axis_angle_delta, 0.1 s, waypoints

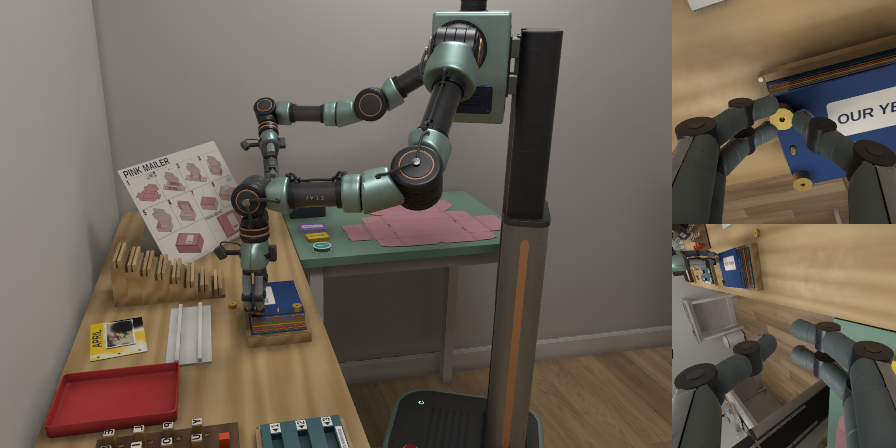R 577 15 215, -31 71 -63, 25 -58 -78, 10, tips 0 -14 146, 12 13 146, -12 13 146. L 421 536 85, 0 0 -100, 14 -99 0, 10, tips 0 15 145, 12 -12 146, -12 -12 146. Base. Camera -32 1619 668, 24 -91 -33, -97 -25 -1

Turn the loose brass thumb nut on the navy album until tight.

right position: 0.0 -0.1 0.0; rotation: 0.59 -0.73 0.34 0.3; gripper: 1.0; thumb: 0.0 0.0 0.0; index: 0.0 -0.1 -0.1; middle: 0.0 0.0 0.0
left position: 0.1 0.0 0.0; rotation: -0.01 -0.01 -1.00 17.2; gripper: 0.0; thumb: 0.0 -1.3 -0.6; index: 0.0 0.9 -0.4; middle: 0.0 0.9 -0.4
base: 0.0 0.0 0.0
